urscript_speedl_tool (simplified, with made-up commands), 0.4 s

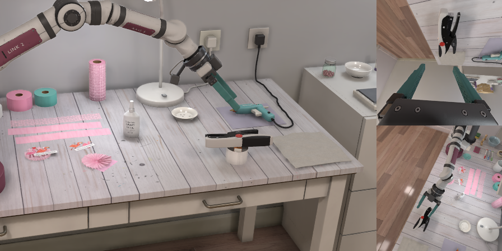R 161 701 1542, 69 73 -3, -3 7 100, 73. Camera 889, 2 45 89, 100 -5 0

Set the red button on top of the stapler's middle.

speedl(in_tool([-0.006, 0.001, -0.008, 0.00, 0.00, 0.00]), a=5)
rq_move(0)
